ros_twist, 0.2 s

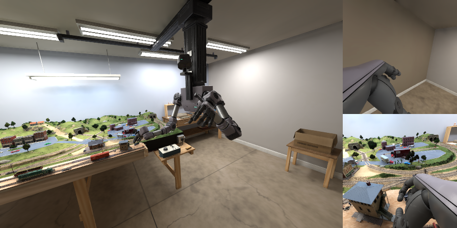R 582 -375 67, 56 -26 -79, -49 -87 -5, 5, tips 15 32 108, 22 60 110, 5 44 74, -11 40 66, -27 38 59. L 568 432 427, 73 -22 -65, -51 -81 -30, 96, tips 15 12 123, 26 -105 124, 5 -106 125, -16 -106 122, -40 -102 103. Base. Camera 968 769 566, -62 -76 -19, -77 64 -6

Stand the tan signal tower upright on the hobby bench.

right_twist: {linear: {x: 0.054, y: -0.044, z: 0.196}, angular: {x: 0.01, y: 0.09, z: 0.01}}
right_gripper: {position: 0.005}
right_thumb: {thumb_x: 0.000, thumb_y: 0.000, thumb_z: 0.000}
right_index: {index_x: 0.000, index_y: 0.000, index_z: 0.000}
right_middle: {middle_x: 0.000, middle_y: 0.000, middle_z: 0.000}
right_ring: {ring_x: 0.000, ring_y: 0.000, ring_z: 0.000}
right_little: {little_x: 0.000, little_y: 0.000, little_z: 0.000}
left_twist: {linear: {x: 0.000, y: 0.000, z: 0.000}, angular: {x: 0.00, y: 0.00, z: 0.00}}
left_gripper: {position: 0.096}
left_thumb: {thumb_x: 0.000, thumb_y: 0.000, thumb_z: 0.000}
left_index: {index_x: 0.000, index_y: 0.000, index_z: 0.000}
left_middle: {middle_x: 0.000, middle_y: 0.000, middle_z: 0.000}
left_ring: {ring_x: 0.000, ring_y: 0.000, ring_z: 0.000}
left_little: {little_x: 0.000, little_y: 0.000, little_z: 0.000}
cmd_vel: {linear: {x: 0.000, y: 0.000}, angular: {z: 0.00}}
